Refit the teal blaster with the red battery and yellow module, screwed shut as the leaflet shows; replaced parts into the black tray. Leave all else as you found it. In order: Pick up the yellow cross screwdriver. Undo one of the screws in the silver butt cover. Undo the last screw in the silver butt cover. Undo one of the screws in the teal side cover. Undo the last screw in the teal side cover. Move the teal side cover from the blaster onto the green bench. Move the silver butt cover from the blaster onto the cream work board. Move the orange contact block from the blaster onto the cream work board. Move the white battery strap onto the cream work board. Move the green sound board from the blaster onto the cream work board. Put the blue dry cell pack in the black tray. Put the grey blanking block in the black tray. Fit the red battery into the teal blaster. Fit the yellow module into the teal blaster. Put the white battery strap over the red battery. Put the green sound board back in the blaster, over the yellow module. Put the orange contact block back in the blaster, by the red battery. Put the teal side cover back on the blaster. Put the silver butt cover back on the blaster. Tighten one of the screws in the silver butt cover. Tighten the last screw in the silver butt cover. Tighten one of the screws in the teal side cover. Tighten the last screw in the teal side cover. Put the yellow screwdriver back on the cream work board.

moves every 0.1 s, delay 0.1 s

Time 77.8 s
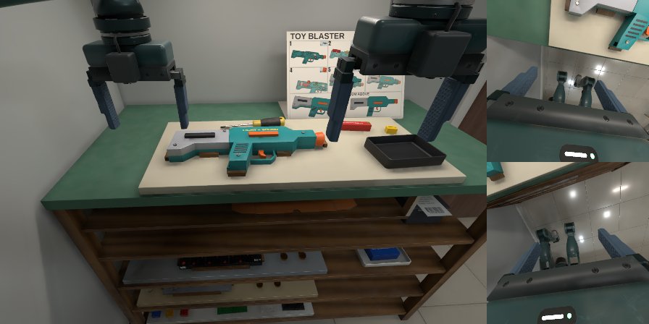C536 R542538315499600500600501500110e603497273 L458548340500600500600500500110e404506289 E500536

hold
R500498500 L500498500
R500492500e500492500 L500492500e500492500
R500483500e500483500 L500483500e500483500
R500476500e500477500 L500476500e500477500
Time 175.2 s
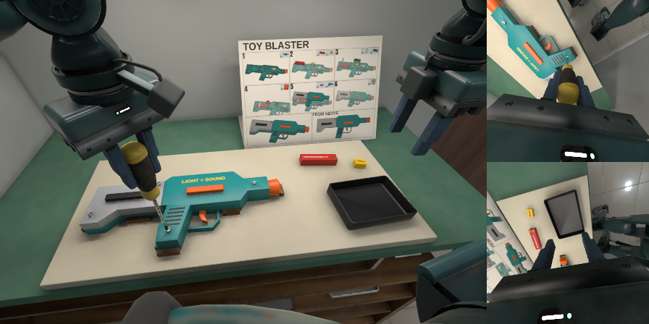C543 R568563328500600500512500401052e621537285 L462563306501600501421501439029e395517272 E481543

L500501501500560500500
L500500501500560500500e500511504
L500500500500556500500
L500503500500536500500
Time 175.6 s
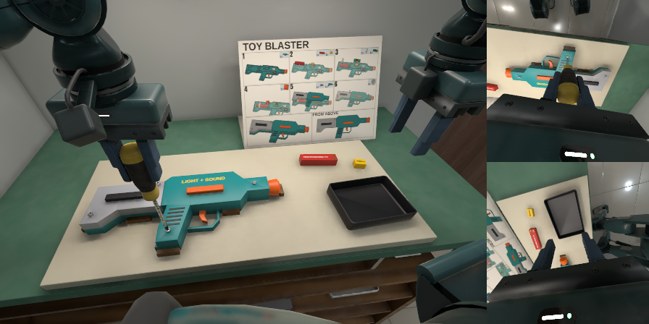C543 R568563328500600500512500401052e621537284 L463563307500600500401500511029e395521274 E481543

L501506500500511500500
L500505500500483500500e499496498
L500504500500462500500e499492497
L500504500500448500500e499491496
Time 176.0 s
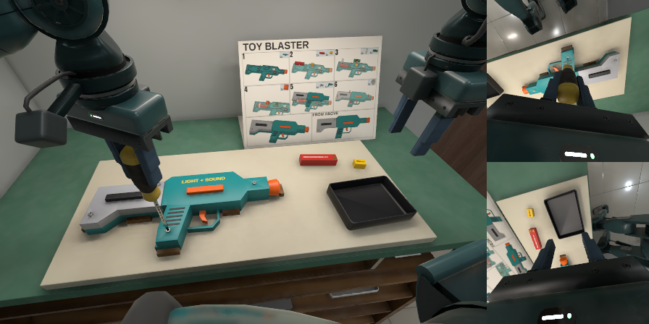C543 R568563328500600500512500401052e621537285 L463563307501600500403501525029e395521274 E481543

L500504500500441500500e499491496
L500504500500438500500e500490496
L500504500500437500500e500489496
L500504500500437500500e501488496
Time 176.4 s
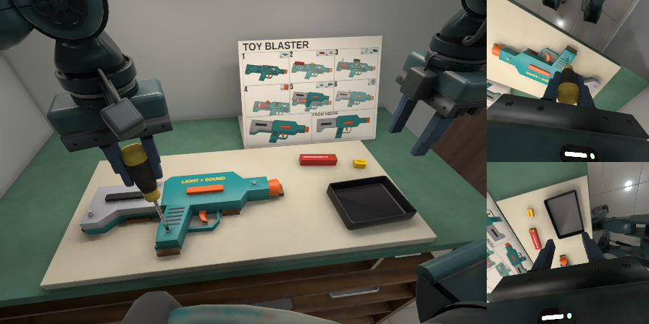C543 R568563328500600500512500401052e621537285 L463563307500600500411501454029e395518273 E481543

L500504500500438500500e501487495
L500504500500438500500e501488495
L500504500500438500500e502489496
L500504501500437500500e503487496
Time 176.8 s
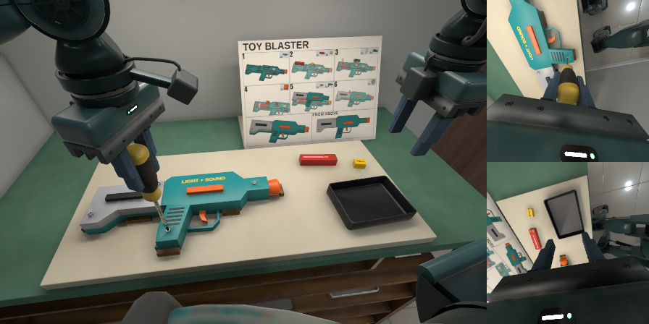C543 R568563328500600500512500401052e621537285 L463563306500600501491501400029e396511270 E481543

L500504501500438500500e504486495
L500504501500438500500e505485495
L500504501500438500500e505485495
L499503501500437500500e506485495
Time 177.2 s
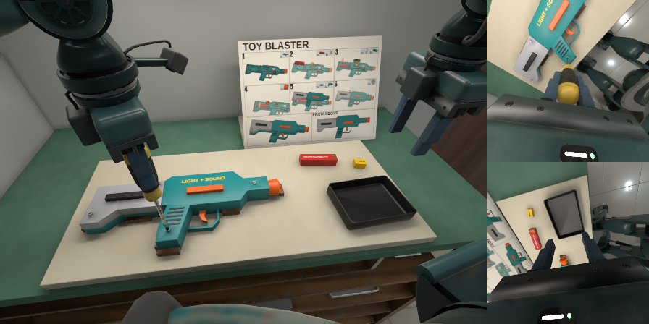C543 R568563328500600500512500401052e621537285 L463564307500600501572501430029e398505268 E481543

L499503501500437500500
L499503501500437500500e508484494
L500503501500437500500
L500503500500438500500e510483493
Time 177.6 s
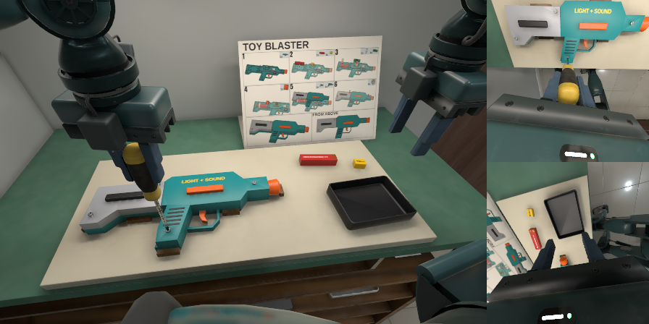C543 R568563328500600500512500401052e621537285 L463564307500600500599500513029e401499265 E481543

L499503500500438500500
L499503500500437500500e511482492
L499503501500441500500
L500503501500462500500
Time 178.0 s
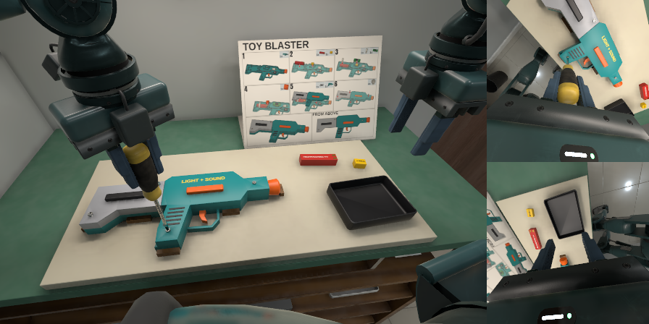C543 R568563328500600500512500401052e621537285 L463563307500600500562500579029e404493263 E481543

L500503500500485500500
hold
L499503500
L499502501
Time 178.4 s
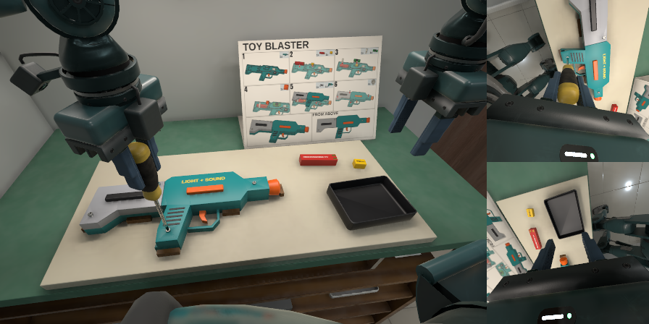C543 R568563328500600500512500401052e621537285 L463564307499600500533500594029e405491262 E481543

L500499501
L500497501500503500500
L500496500500523500500e497503501
L500498500500546500500e493510505
